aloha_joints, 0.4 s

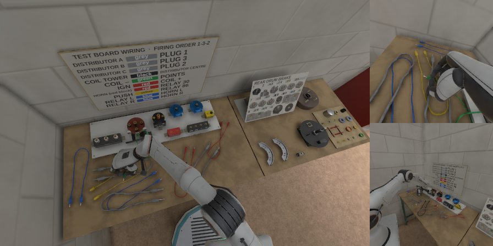R joints -37 60 66 38 59 -89, 518 566 23, -31 5 -95, 12 99 2, 0, tips 25 60 154, 25 86 156, 9 63 95, -14 59 85, -31 58 77. Torso joints 539. Base. Camera 360 365 989, 43 -14 -89, -9 -99 11
[-0.654, 1.051, 1.144, 0.656, 1.027, -1.561, 0.00, 0.025, 0.060, 0.154, 0.025, 0.086, 0.156, 0.009, 0.063, 0.095, -0.014, 0.059, 0.085, -0.031, 0.058, 0.077, 0.539, 0.000, 0.000, 0.000]

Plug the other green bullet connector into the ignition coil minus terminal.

[-0.704, 0.862, 1.244, 0.208, 0.748, -1.116, 0.00, 0.026, 0.070, 0.150, 0.026, 0.076, 0.152, 0.009, 0.063, 0.091, -0.014, 0.060, 0.081, -0.030, 0.058, 0.074, 0.539, 0.000, 0.000, 0.000]
